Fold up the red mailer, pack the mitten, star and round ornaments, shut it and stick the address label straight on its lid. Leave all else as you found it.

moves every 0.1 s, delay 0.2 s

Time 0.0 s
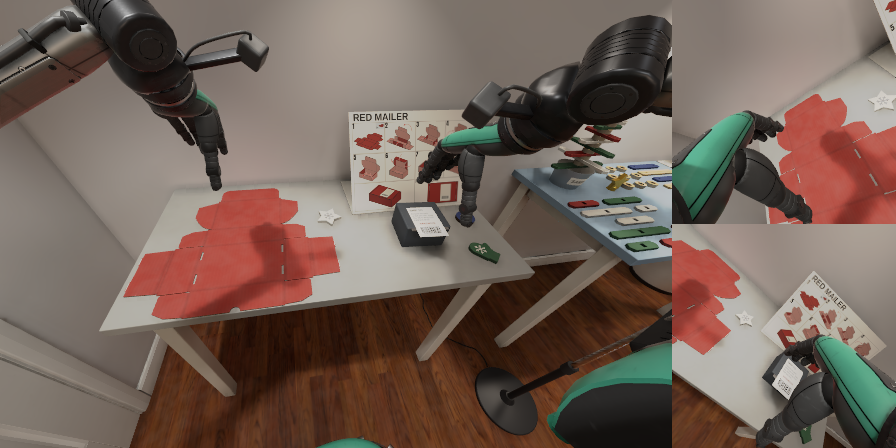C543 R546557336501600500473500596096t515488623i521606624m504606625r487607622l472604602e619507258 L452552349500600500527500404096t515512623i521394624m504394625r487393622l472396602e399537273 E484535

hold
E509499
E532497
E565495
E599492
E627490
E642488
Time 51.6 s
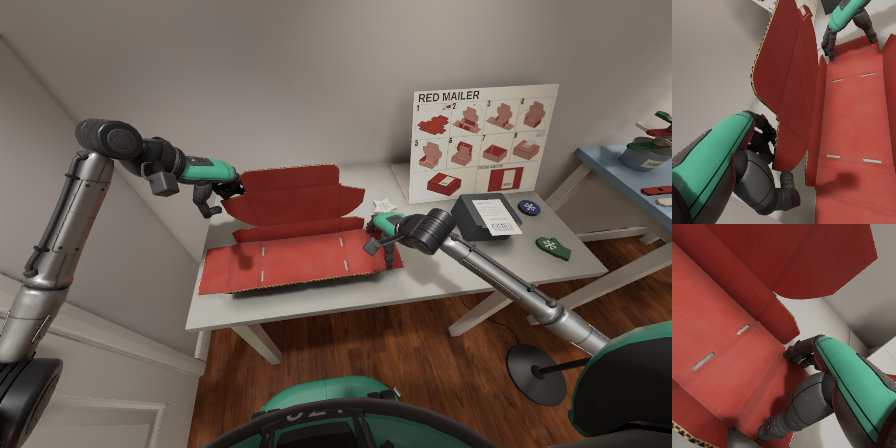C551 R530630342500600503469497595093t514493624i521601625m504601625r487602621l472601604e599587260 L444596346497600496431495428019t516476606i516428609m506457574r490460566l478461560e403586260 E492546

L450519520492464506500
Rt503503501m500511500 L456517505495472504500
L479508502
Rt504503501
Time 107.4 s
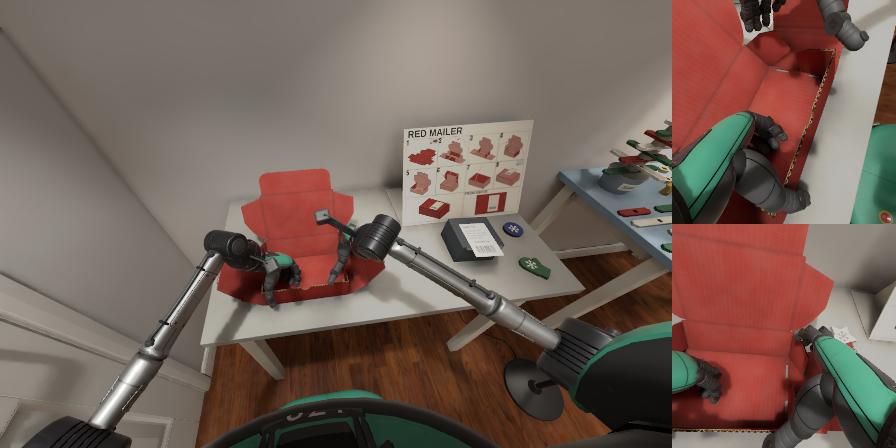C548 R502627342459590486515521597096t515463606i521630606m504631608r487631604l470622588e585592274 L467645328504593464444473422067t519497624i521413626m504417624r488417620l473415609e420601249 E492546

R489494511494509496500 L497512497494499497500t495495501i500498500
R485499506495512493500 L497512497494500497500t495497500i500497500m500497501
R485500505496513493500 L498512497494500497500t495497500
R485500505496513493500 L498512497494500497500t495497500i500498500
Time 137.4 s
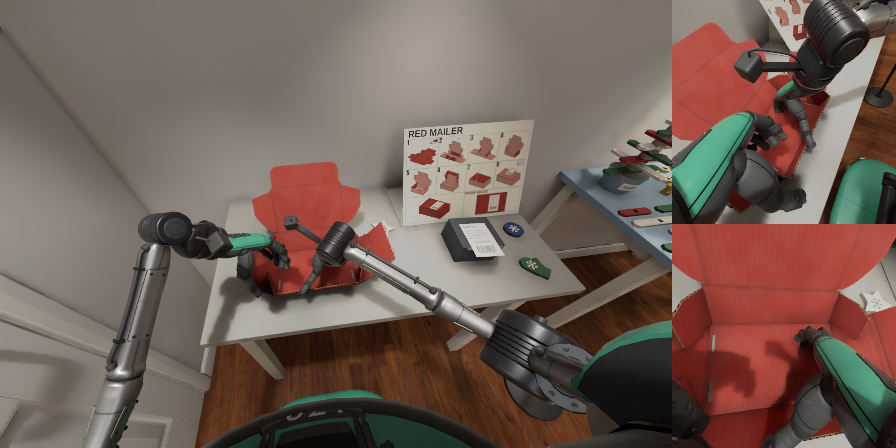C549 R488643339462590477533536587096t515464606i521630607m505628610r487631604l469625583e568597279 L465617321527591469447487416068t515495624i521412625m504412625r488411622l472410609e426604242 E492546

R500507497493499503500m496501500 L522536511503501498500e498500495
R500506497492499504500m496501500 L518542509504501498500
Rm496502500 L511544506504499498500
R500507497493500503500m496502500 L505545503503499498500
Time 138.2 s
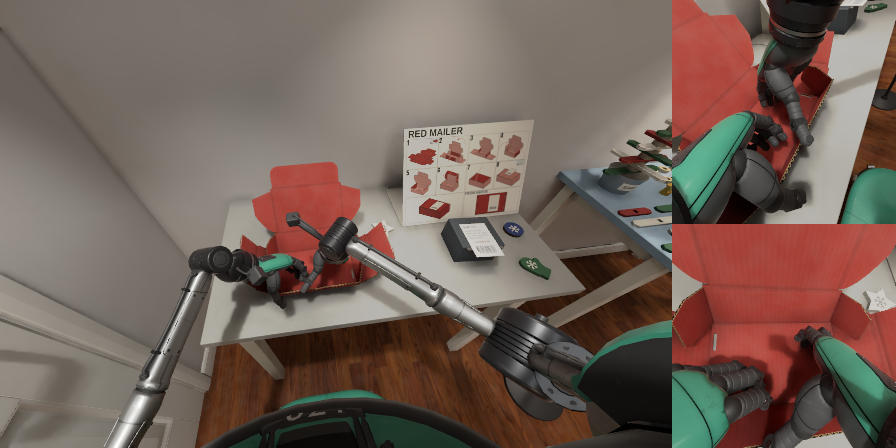C548 R488643339460588473531540586096t515464606i521630607m504629609r487632604l469625583e568596280 L474641326529592473445493417068t515495624i521412625m504412625r488411622l472410609e428605239 E492546

L499495509488505508500
Rr500492506 L499498507492504505500t499499501
Rm496503499r500491506 L499503505496502503500
L500510503499501501500t498498500
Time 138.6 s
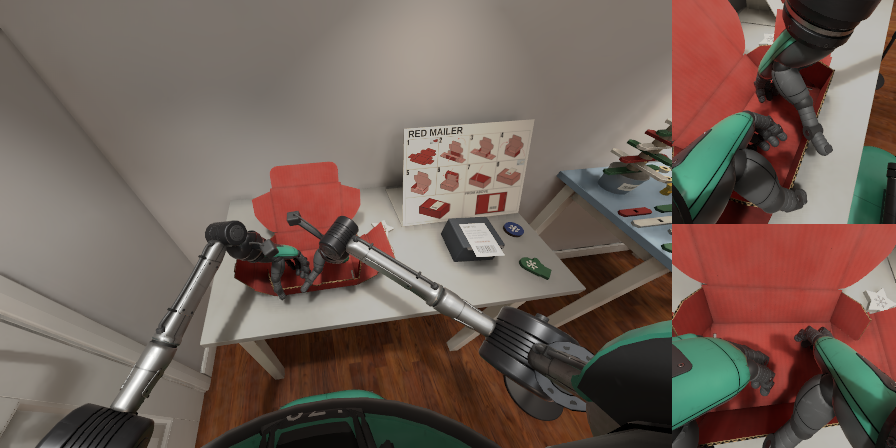C549 R488642339460588473531541586096t515464606i521630607m504629608r488632604l469625583e568596279 L473640330517588456441474424068t516496624i521412625m504412625r488411622l472410609e426601254 E492546

Rm497503499 L500516501t498497500
L499518501t497495500
L499516501t496494500
Rr499491506 Lt496494500r498497501
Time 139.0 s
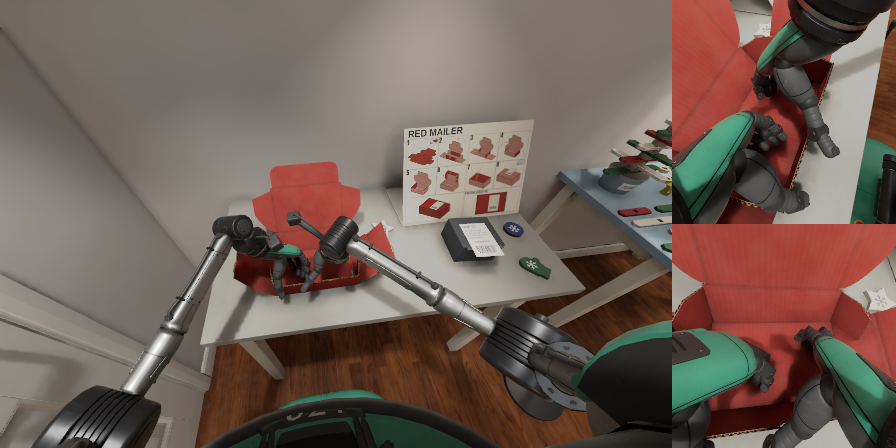C548 R488643339460587473531541586096t515464606i521630607m503630608r488631604l469625583e568596280 L473643331514587453440470426071t518498624i521412625m504412625r488412621l472410609e427600257 E492546

Rr499491507 Lt496494500
R499508498495500502500m497502500 Lr497494502
Lm499497500r497493502
R499503498m498502500 Lr496492502
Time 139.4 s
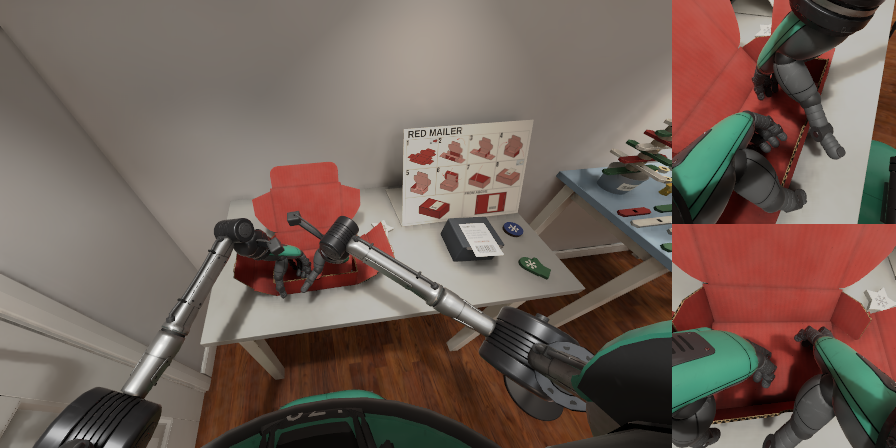C548 R488643339460587473531541586096t515464606i521630607m504631608r488631604l469625583e568596280 L474644332515588456440473425067t515495624i521412625m504414625r490416620l472410609e427600257 E492546

R499493498 Lr496491502
R501478501m499500500r498492505 Lm500497500r496490502
R503462505m502498501r499500500 Lm500496500r495489502
R507457511498500500500r500506495 Lt498497501m500496501r495488502
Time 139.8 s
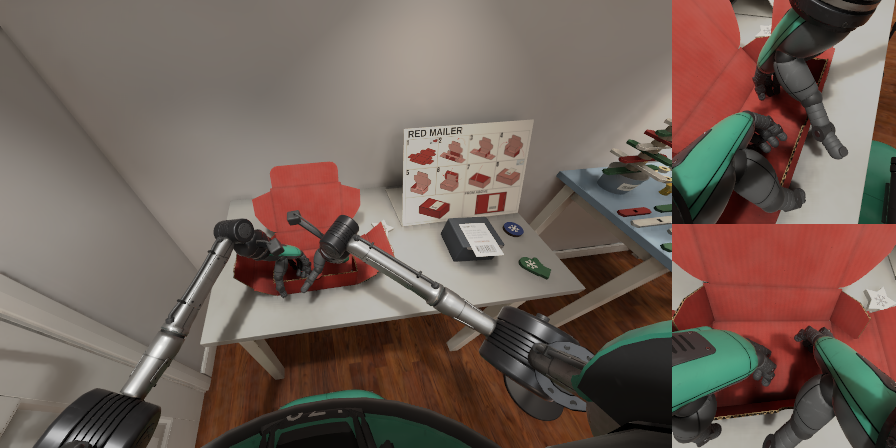C548 R488641338460587471531543585096t515464606i521630607m501633608r488625609l469625583e568596280 L474644332515589456440473425066t514494624i521412625m504413625r490417620l472410609e427600257 E492546

R511462517499501497500r500507495 Lt499497501r494487502
R514474525501502494500m501499500r500505496 Lr493486501
R515490531502503491500e497486519 Lr493485501
R516503534502503489500e495486519 Lt500499500i500502500m500499500r495490501l500501500
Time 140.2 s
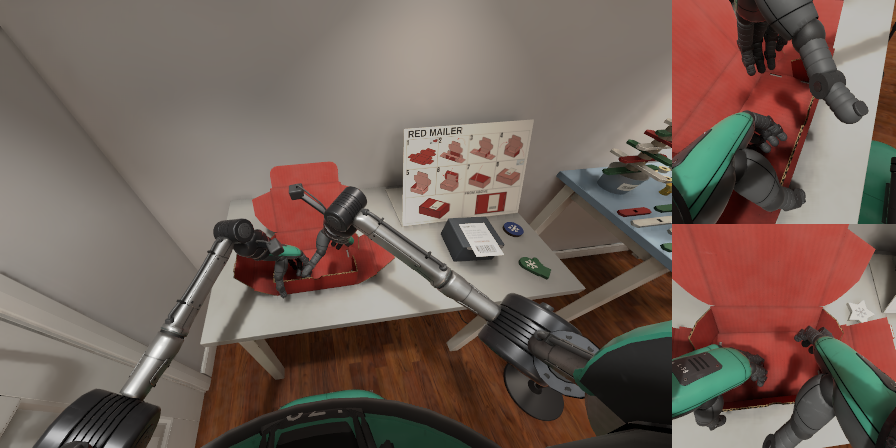C548 R491626341460586470532544584096t515464606i521630607m503631608r487628606l469625583e568593285 L474644332515589456440473425068t514494625i521412625m504411625r489416621l472410609e427600257 E492546

R517508536502503489500 Lt501496500i500504500m500502500r498500501l500506500
R514509527502502491500 Lt501491500i500507501m500503500r498501501
R507508513 Lt500489500i500506500m500503500l500503500
R502509500501501498500 L497512497t499493500i500502500m500501500r498500501
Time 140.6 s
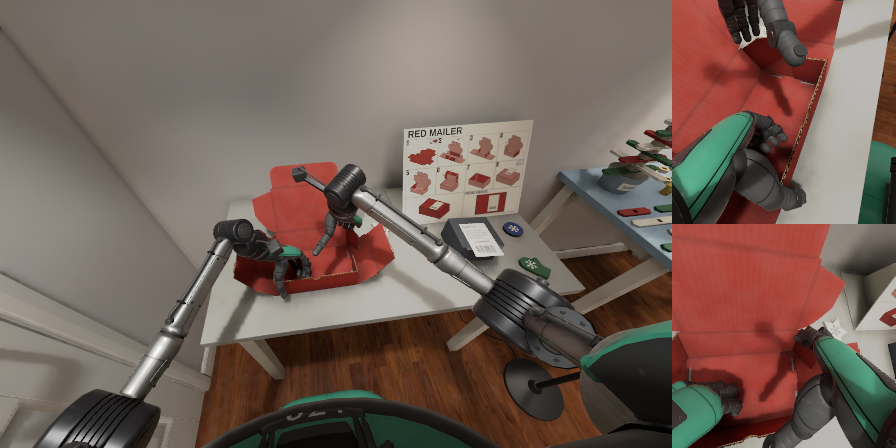C548 R498624354471592474541537584096t515464606i521630607m504630608r487630605l469625583e566588292 L474644332515589456439474425067t515495625i521414625m504412625r489417621l473412609e427600257 E492546

R500509496 Lt499496500i500498500
R499507493502501501500 Lt498499500m500499500
R498505490504503504500 Lt498500500i500497500
R497504487506505506500 Lt498500500m500498500
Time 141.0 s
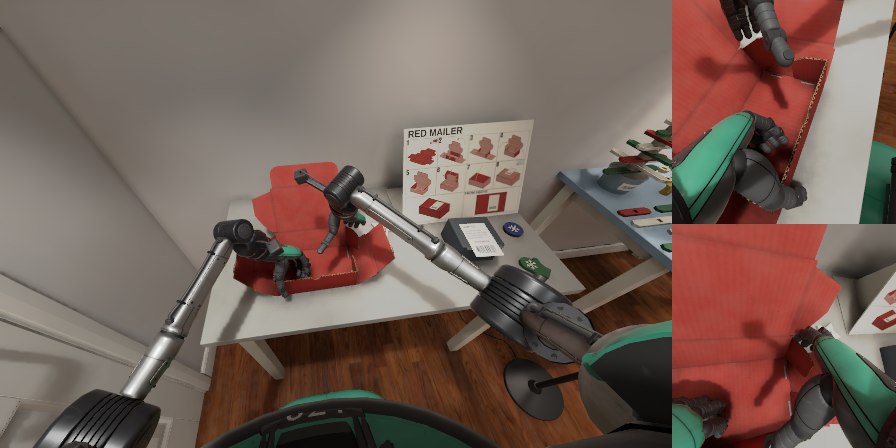C548 R500628356474594475543534584096t515464606i521630607m504630608r487630605l469625583e566588292 L474644332515589457439474425062t517493625i521418625m504414625r490417620l473415609e427600256 E492546

R497504486507506507500 Li500498500
R496504488506505506500 Lt498499500
Li500499500
Rm499498501 Li500499500
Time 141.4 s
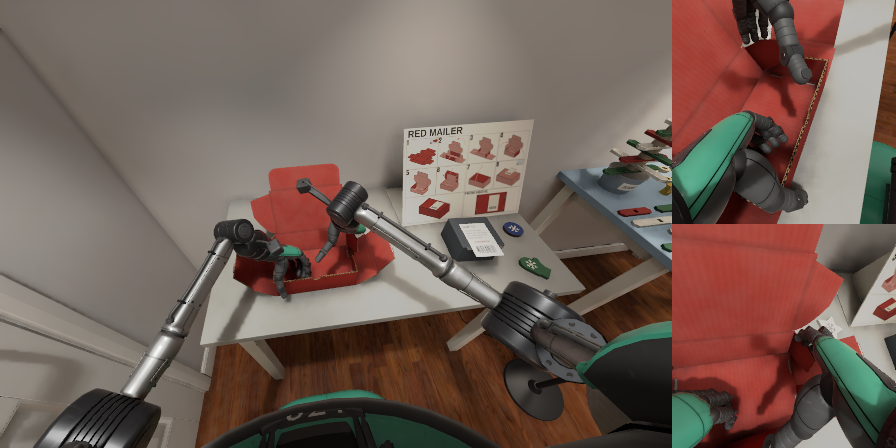C548 R499629351467593485546530584096t515464606i521630607m504632607r487630605l469625583e570591286 L474644332515589456439473425066t517496624i521415626m504414625r490418620l473415609e427600256 E492546

hold
Rm499497502 Lt498499501
R499504498501501502500
R497506493505503505500
R496509488508505507500 Lt499494500i500501500
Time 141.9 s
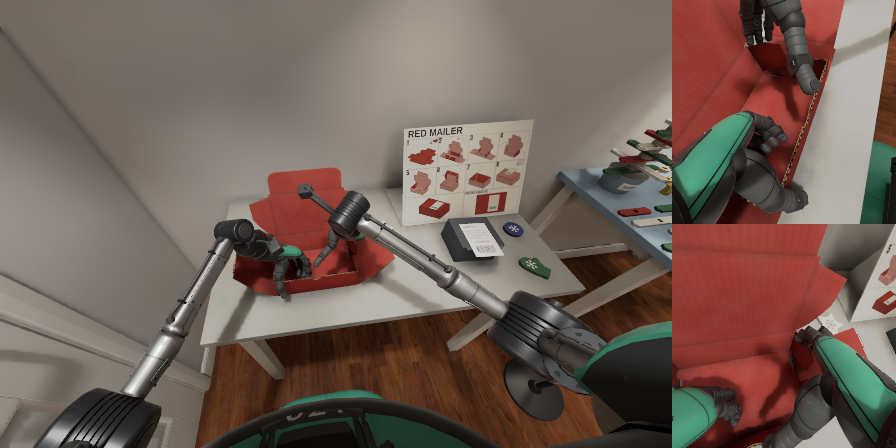C548 R499629349465593489547528584096t515464606i521630607m504631607r487630605l469625583e571592284 L474644332515589456439473425068t516498624i521414626m504414625r490418620l473415609e427600257 E492546

R497511487509506509500 Lt499488500i500504500m500499501
R497512491509508508500m499497502 Lt499482500i500507500m500501501
R494513497509510503500 Lt499484500i500506500
R493513501508510499500 Lt498491500i500502500
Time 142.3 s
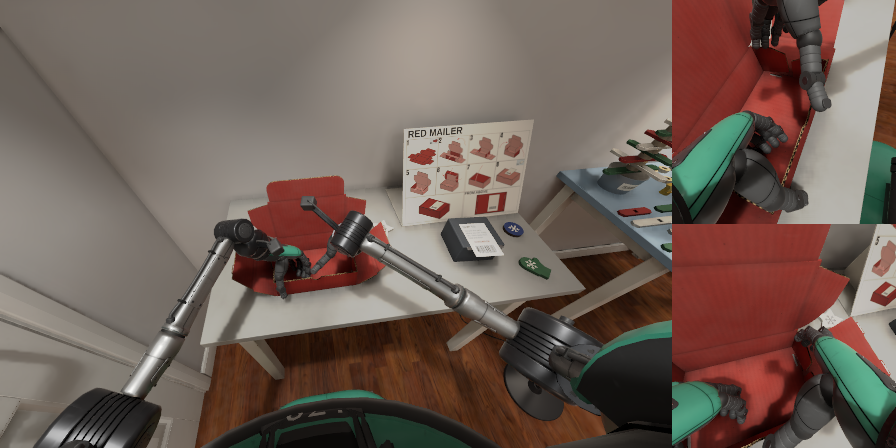C548 R497631346457590502550522584096t515464606i521630607m504631608r487630605l469625583e575595277 L474644332515589456439473425066t517496625i521415626m504414625r490418620l473415609e427600257 E492546

R494513503506507498500 Lt498497500i500498500m499499500
R496512503505505498500 Lt498500500i500496500
R496512502504504498500 Lt498501500i500496500m500498500
R497511502502503499500 Lt498501500i500497500
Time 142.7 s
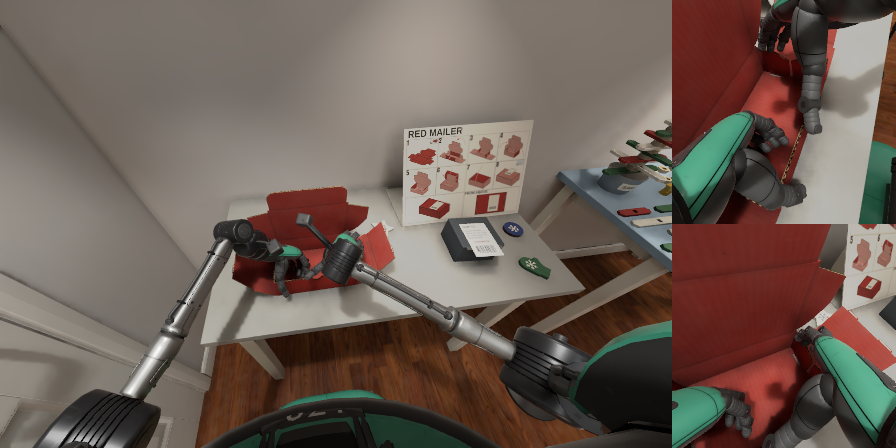C548 R496634346459589520560510579096t515464606i521630607m505630607r487630605l469625583e573598273 L474644332515589457439474425058t517490625i521420626m505415625r490417620l473415609e427600257 E492546

Rm497498503 Lt498501500i500498500m500497500
R499507502498500501500 Li500498500
Rm496497503 Lt498500500
Rm496497503 Lt498500500
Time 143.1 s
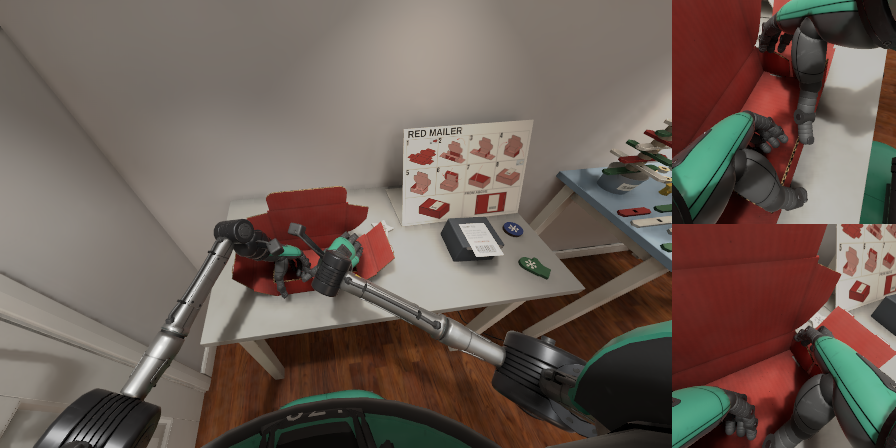C548 R495636346463589528564503577096t515464606i521630607m505631607r487630605l469625583e570599272 L474644332515589457439474425064t517495624i521416626m504415625r490418620l473415609e427600257 E492546

R500507502497501502500 Lt498500500i500499500
R499507502497503502500e498500502
R498508502497503502500m496496504
R498509502498502501500m495496504
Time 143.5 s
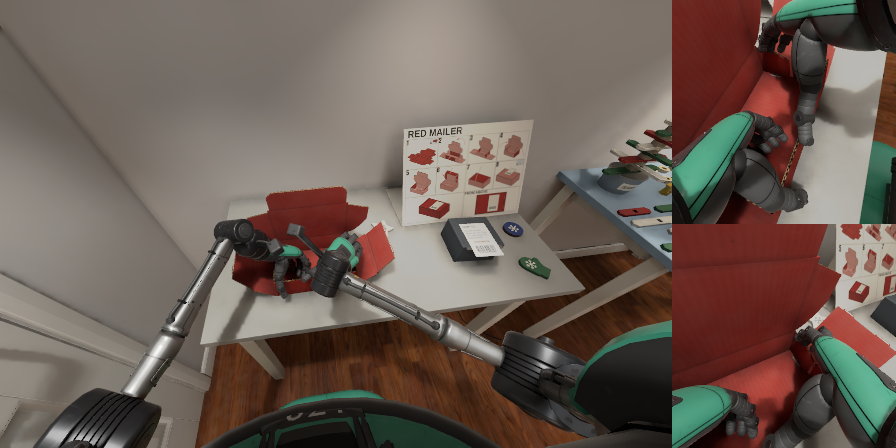C548 R495636346464589528565502576096t515464606i521630607m505631607r487630605l469625583e569600272 L474644332515589456439473425067t517496624i521414626m504414625r490418620l473415609e427600257 E492546

R499511502499501500500m494495504 Lt498500500
R499512501499501500500
R500512501m494494504
R500511502497500502500m493493504
